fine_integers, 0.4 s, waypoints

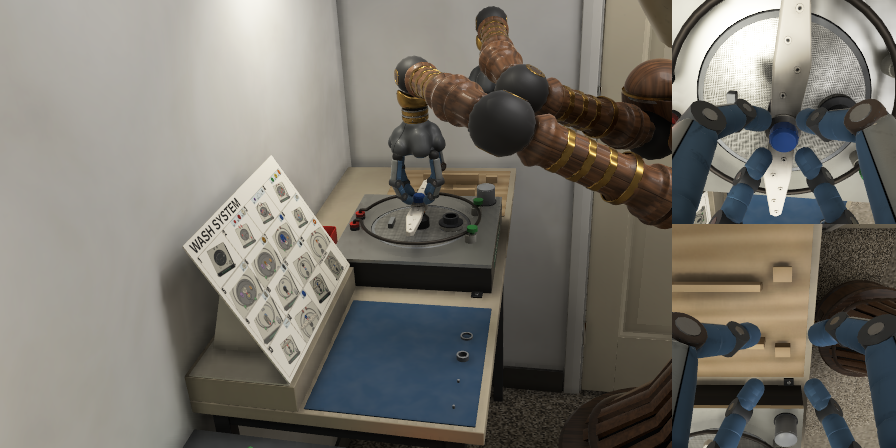R 462 -401 1048, 0 0 -100, -64 77 0, 68, tips 0 -44 178, 44 0 178, 0 44 179, -44 0 179. L 637 -46 1013, 0 0 -100, -70 -71 0, 41, tips 0 30 179, 30 0 179, 0 -31 178, -30 0 179. Camera 507 1494 1679, 19 -88 -43, -98 -17 -10
46238,-40107,104833,-10588,29528,-4,6800,0,-4377,17828,4440,11,17842,19,4384,17856,-4356,-4,17858,63704,-4630,101346,-29030,11967,-33,4090,0,2980,17861,3030,23,17872,24,-3069,17835,-3007,-11,17857

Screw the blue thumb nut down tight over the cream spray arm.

46264,-40098,104818,-10590,29532,-17,6754,0,-4360,17825,4425,19,17835,-24,4332,17840,-4373,-1,17866,63723,-4638,101204,-28808,12516,-5,3208,0,2480,17861,2530,23,17872,24,-2669,17835,-2607,-11,17857
